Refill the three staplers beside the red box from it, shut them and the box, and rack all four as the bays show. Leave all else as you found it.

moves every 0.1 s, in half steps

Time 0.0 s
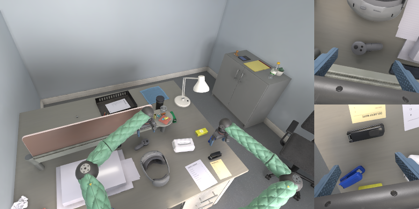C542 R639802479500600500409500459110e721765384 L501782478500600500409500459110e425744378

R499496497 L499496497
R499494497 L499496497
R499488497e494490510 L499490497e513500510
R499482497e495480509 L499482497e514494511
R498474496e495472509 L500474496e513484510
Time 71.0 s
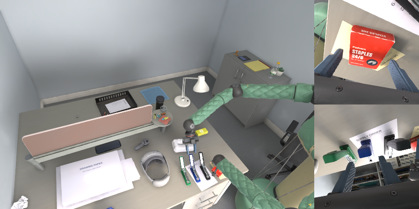C542 R587806455517582445596500529048e680729556 L644828439534590527438500578092e670724318

L509526505
L502518501
L503510499500500500473
L503502499
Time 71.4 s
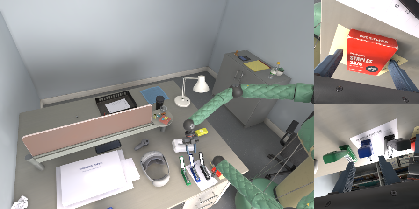C542 R587806455517582445596500529048e680729556 L644832440534590527437500578092e671727320

hold
hold
hold
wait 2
L503488499
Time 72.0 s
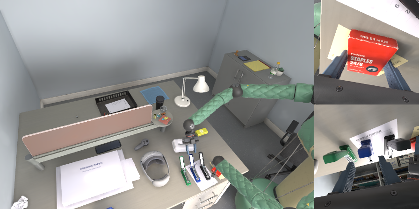C542 R587806455517582445596500529048e680729556 L644832440534590527437500578070e671727320

L500478500
L496456500501496498500e496486500
R503494499 L487436499504490498500e495478492
R504484500502502501500 L468418499508482495500e500478484
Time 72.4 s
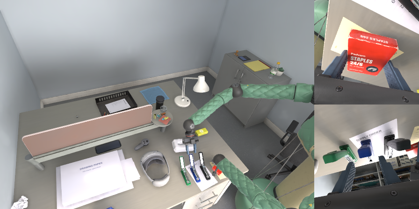C542 R587806455517582445596500529048e680729556 L643824439534589530435500576070e671722317

R505470499506504501540 L453410500511474490500e504484482
R515448495521510504540e480450495 L437414499514464488500e508492479
R526426488537518504540e470416496 L423422500519456488500e512502479
R538408483555526505531e459386482 L408426498522448487500e514510481
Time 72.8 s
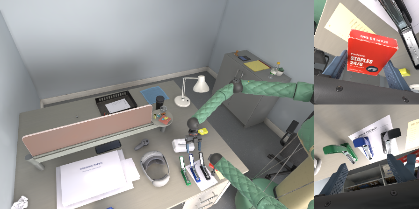C542 R590799454513588453597498524079e678716560 L631808440532584544420499560070e673718310

R546408481567530506500e452378457 L406434497523446488500e514516485
R549404481569530507500e448378431 L404442496524446491500e514522488
R545410483566530507500e452392417 L409450496523450493500e509522496
R534432490551522505500 L431466498516464496500
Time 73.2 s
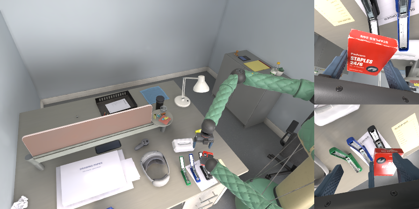C542 R600777450502600502600499498100e669689551 L608794439515571569402500521070e677720305

R522454495534514502500 L455478501510476499500
R513478501514506499500 L482492503504488500500
hold
hold
